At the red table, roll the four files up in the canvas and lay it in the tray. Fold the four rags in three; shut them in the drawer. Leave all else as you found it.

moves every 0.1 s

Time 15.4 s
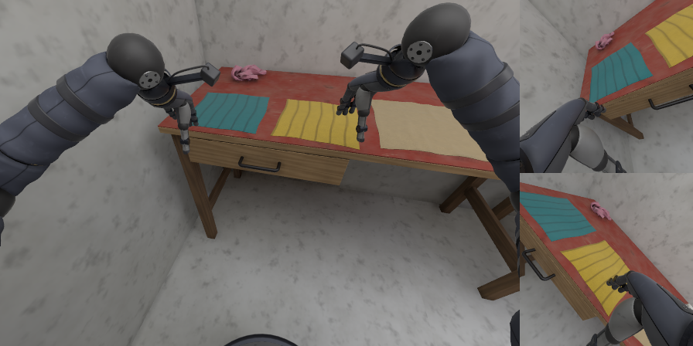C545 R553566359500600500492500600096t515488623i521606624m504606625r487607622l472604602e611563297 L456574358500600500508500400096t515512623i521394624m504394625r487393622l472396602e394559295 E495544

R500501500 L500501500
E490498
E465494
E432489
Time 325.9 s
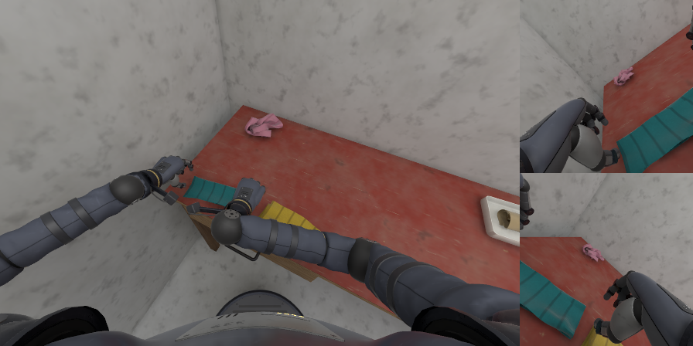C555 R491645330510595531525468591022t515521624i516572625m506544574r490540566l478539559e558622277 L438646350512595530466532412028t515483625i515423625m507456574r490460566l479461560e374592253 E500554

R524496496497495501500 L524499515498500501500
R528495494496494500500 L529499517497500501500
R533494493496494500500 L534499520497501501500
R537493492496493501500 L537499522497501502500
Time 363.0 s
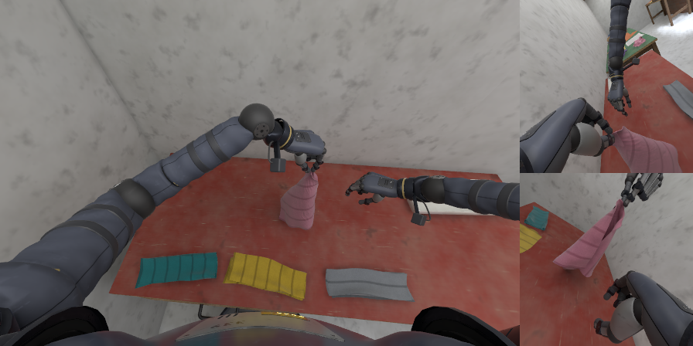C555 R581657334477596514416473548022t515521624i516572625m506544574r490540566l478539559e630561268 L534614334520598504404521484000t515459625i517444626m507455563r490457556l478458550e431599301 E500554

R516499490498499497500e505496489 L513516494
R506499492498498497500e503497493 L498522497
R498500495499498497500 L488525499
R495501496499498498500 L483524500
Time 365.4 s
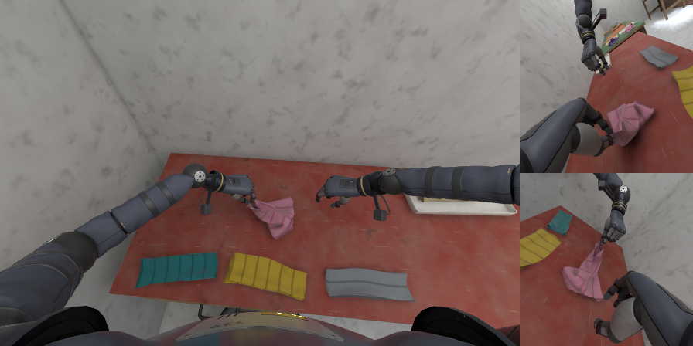C555 R555661333486599505407486533022t515521624i516572625m506544574r490540566l478539559e622561283 L488665336521598504404521484000t515459625i517444626m507455563r490457556l478458550e403610276 E500554

R483504502500498499500 L477517502
R482505501499498499500 L477517502
R481506501499498499500 L477517502
R481506502500498499500 L476516502
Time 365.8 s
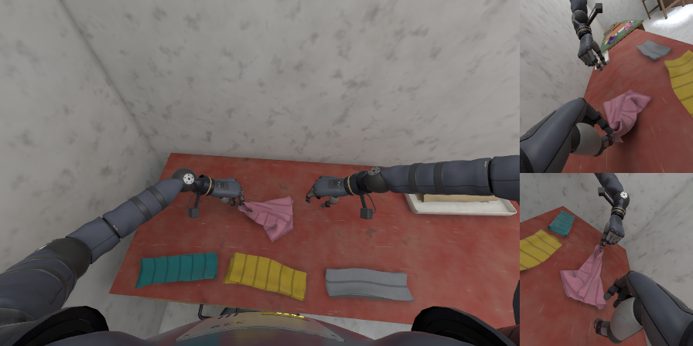C555 R547663333488599503405487530022t515521624i516572625m506544574r490540566l478539559e617562289 L478672337521598504404521484000t515459625i517444626m507455563r490457556l478458550e400611273 E500554

R481506502500498499500 L476515502
R482506501500498499500 L476515502
R482506501500498499500 L478515502
R484506501500498499500 L479514502
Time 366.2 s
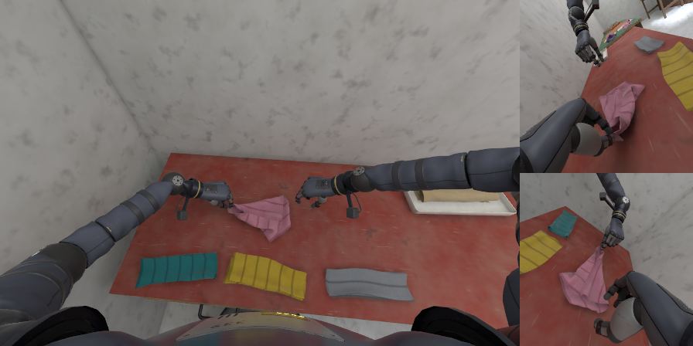C555 R539665334489599503404489527022t515521624i516572625m506544574r490540566l478539559e611563295 L467679338521598504404521484000t515459625i517444626m507455563r490457556l478458550e399611270 E500554

R487504501 L483511502
R491503501500499499500 L488508501
R495502500 L493505500
R498501500
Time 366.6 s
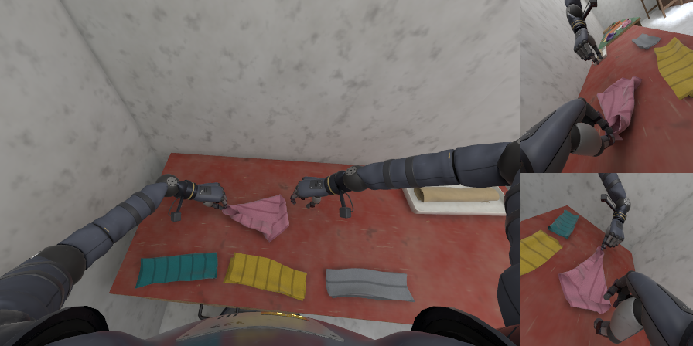C555 R536666334491600503404490526022t515521624i516572625m506544574r490540566l478539559e608563298 L463681339521598504404521484000t515459625i517444626m507455563r490457556l478458550e399612269 E500554

L500501500
hold
R500501500
hold
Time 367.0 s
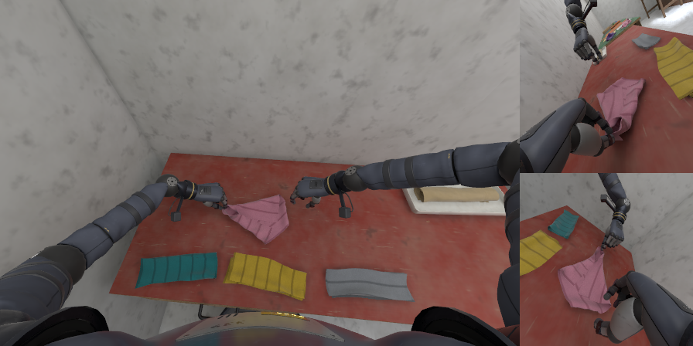C555 R536666334490600503404490526022t515521624i516572625m506544574r490540566l478539559e608563298 L463681339520598504404521484000t515459625i517444626m507455563r490457556l478458550e398612269 E500554

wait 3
L500500500
hold
hold
R499501500t500501500
R496503499t500505500i499496500
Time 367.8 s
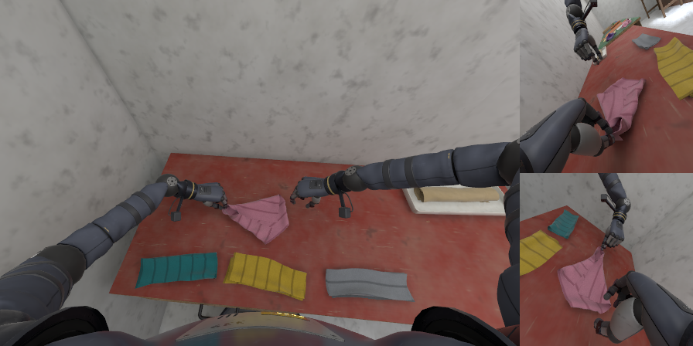C555 R535666334490600503404490526021t515522624i516572625m506544574r490540566l478539559e608563298 L463681339520598504404521484000t515459625i517444626m507455563r490457556l478458550e398612270 E500554

R493506497499501500500
R488509495499502499500t500504500i500495500
R483512494500502498500
R479514493500502498500t500508498i501491498m500500498r500500498l501501499
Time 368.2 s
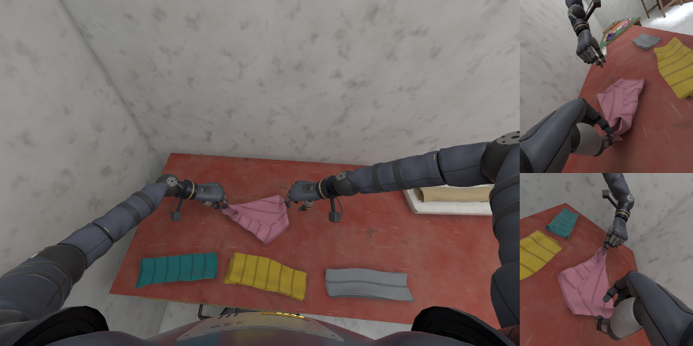C555 R529670332492600502404492528014t515527624i515567625m506544574r490540566l478539559e604565301 L463681339520598504404521484000t515459625i517444626m507455563r490457556l478458550e398612270 E500554

R478516493499503498500t500501500i500497500m499500500r500500499l501500500
R477516493499503498500t501507498i501492498m500500499r500500498l500500499
R477516492500503499500t500498501i500501501m500500501r500500501l500500501
R478516492500503499500t500497501i499504501m500500501
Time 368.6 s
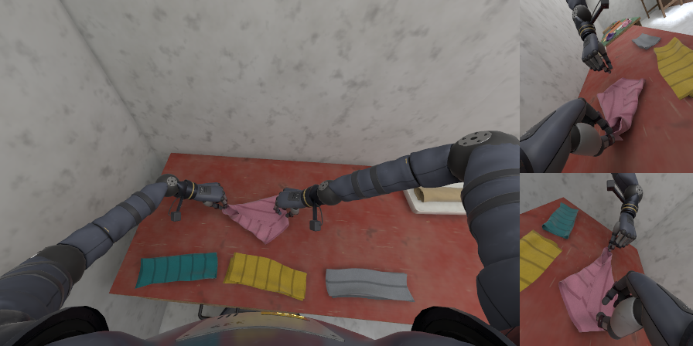C555 R520677329495600501406494533007t515531623i516562625m506543573r490540565l479539559e595570305 L463681339520598504404521484000t515459625i517444626m507455563r490457556l478458550e398612269 E500554

R478515493500503498500
R477515493500503498500
R477515493499503498500
R479515493499502498500
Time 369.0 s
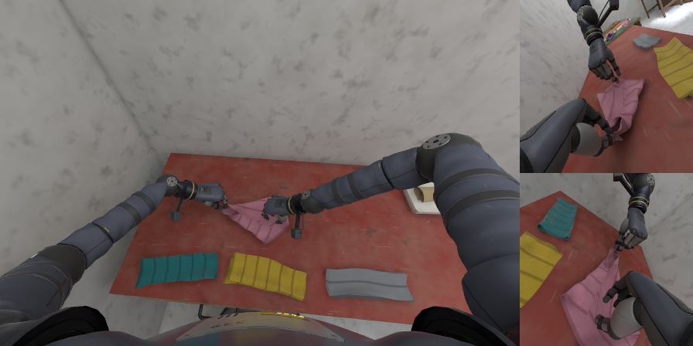C555 R510684326498600500407498537012t515527624i515566626m506543574r490540566l479539560e585574309 L463681339520598504404521484000t515459625i517444626m507455563r490457556l478458550e398612269 E500554

R482513494500502498500
R486510495500502499500
R491507496
R496504498
